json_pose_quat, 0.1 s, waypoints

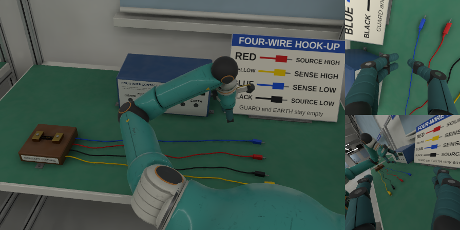R 457 -238 179, 41 91 -9, 84 -41 -37, 126, tips 0 -75 146, 12 74 147, -12 74 147. L 543 127 127, 43 -10 -89, -87 -29 -39, 18, tips 0 19 145, 12 -16 146, -12 -16 146. Base. Camera -344 114 768, 78 18 -60, 24 -97 2
{"right": {"position": [0.457, -0.238, 0.179], "rotation": [0.466, -0.684, -0.279, -0.486], "gripper": 0.126, "thumb": [0.000, -0.075, 0.146], "index": [0.012, 0.074, 0.147], "middle": [-0.012, 0.074, 0.147]}, "left": {"position": [0.543, 0.127, 0.127], "rotation": [0.091, -0.777, 0.587, -0.210], "gripper": 0.018, "thumb": [0.000, 0.019, 0.145], "index": [0.012, -0.016, 0.146], "middle": [-0.012, -0.016, 0.146]}, "base": [0.000, 0.000, 0.000]}

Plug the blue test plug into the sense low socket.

{"left": {"position": [0.556, 0.075, 0.116], "rotation": [0.054, -0.758, 0.630, -0.160], "gripper": 0.021, "thumb": [0.000, 0.020, 0.146], "index": [0.012, -0.018, 0.147], "middle": [-0.012, -0.018, 0.147]}}
